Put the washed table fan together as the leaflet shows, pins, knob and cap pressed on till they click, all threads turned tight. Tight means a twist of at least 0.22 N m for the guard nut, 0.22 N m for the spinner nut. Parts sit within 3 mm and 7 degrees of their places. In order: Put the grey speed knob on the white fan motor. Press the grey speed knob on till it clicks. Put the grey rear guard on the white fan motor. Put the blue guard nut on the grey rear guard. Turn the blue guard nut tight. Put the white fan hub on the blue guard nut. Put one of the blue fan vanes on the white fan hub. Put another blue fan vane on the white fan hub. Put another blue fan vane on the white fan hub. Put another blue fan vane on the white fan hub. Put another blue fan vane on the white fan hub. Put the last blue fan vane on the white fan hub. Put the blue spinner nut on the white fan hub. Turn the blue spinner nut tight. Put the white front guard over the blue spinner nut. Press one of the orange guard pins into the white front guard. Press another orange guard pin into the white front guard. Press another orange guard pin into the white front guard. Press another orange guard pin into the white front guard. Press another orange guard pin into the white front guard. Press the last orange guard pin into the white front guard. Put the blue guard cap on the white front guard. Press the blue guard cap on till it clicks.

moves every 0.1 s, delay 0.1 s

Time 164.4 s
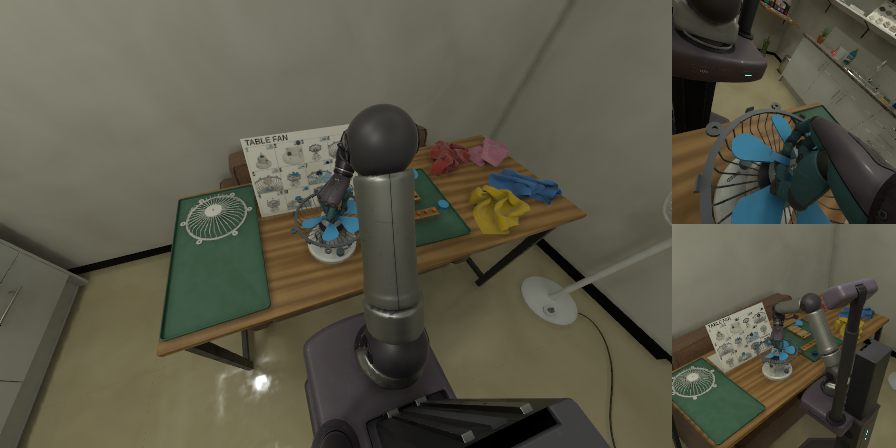C552 R500636362503599485441489420007t519531606i519561608m507545563r490543556l478542551e515544320

Rt500498500
R501497500501500501500
R501491500503500501500
R501487500508500502500
R501487500513500502500t500502500i500502500m500499503r500499502l500499501
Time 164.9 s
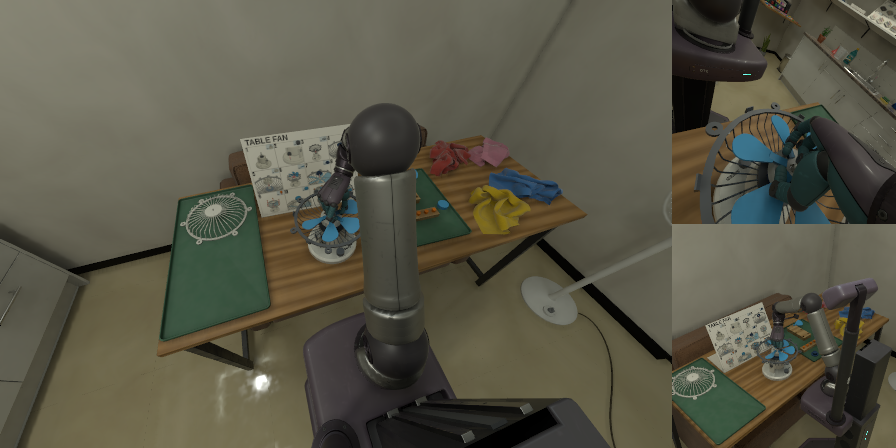C552 R501635363502599487441491420009t519529606i519561608m507545563r490543556l478542551e516543319

R501491500513500502500t499502500i499502499m500499507r500497503l501497503
R500495500t499502500m500498507r500499505l501498505
Ri499500500m500499507r500499503
Rr500500502l500500502
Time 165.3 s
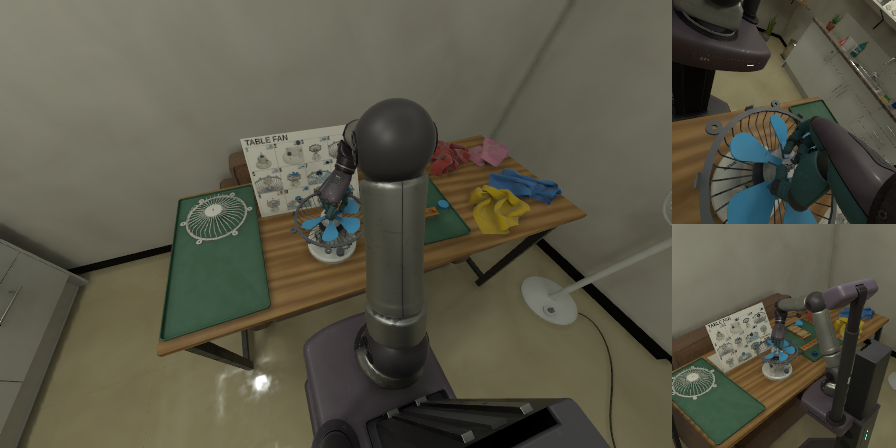C552 R500632364501600500441500419007t518531606i518563607m507543570r490541560l479539554e517538312

R501499499m499500503r500500502l500500503
Rr500500502
Rl500500503
Rt500505500i501495500m500501501r500499504l500500502
hold
